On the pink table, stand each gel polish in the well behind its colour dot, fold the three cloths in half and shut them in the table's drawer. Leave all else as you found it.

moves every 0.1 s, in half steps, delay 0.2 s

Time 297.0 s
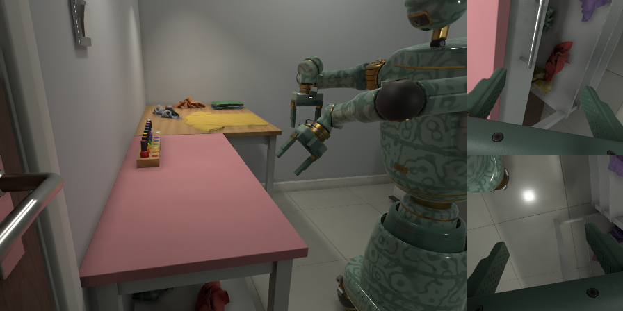C519 R571559522500600500403500478096e590519591 L548575463436575486573566517096e592514401

L569452468504500477500
R502498499500500500507 L568454471505500479504
R500498500 L553464477504498483500
L536474483501498487500
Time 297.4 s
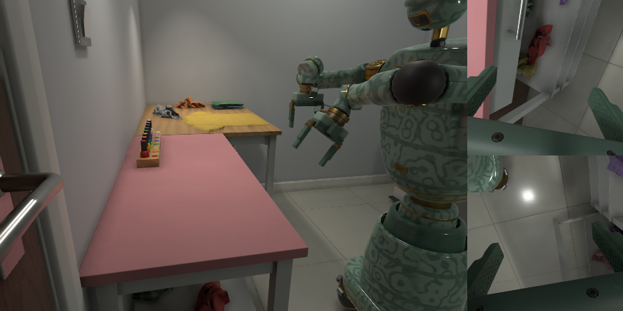C519 R571559522499600500403499478110e590519591 L561566457447584489582555518110e593506394

L520486492
hold
hold
hold
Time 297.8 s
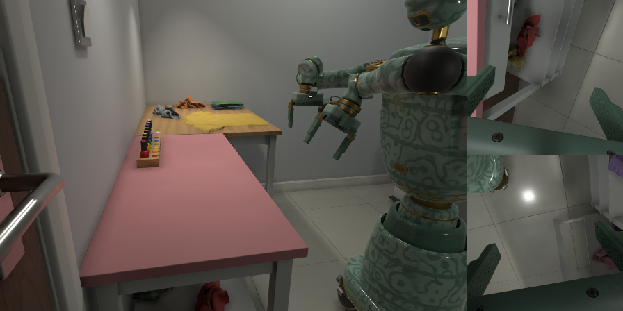C519 R571559522500600500403500478110e590519591 L568561454453588489585548519110e595500389

hold
hold
hold
hold
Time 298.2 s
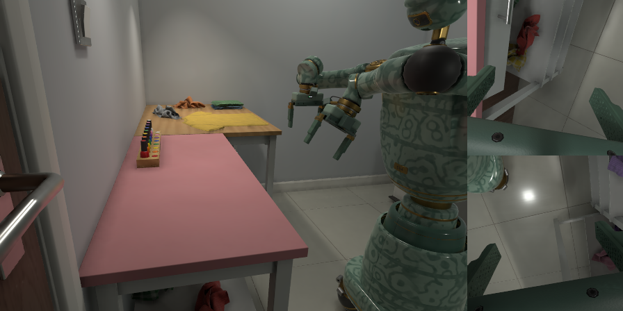C519 R571559522500600500403500478110e590519591 L568561454453588489586548519110e595500389

hold
hold
hold
hold
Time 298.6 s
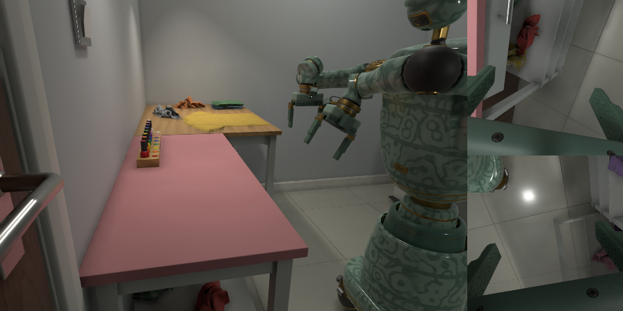C519 R571559522500600500403500478110e590519591 L568561454453588489586548519110e595500389

done
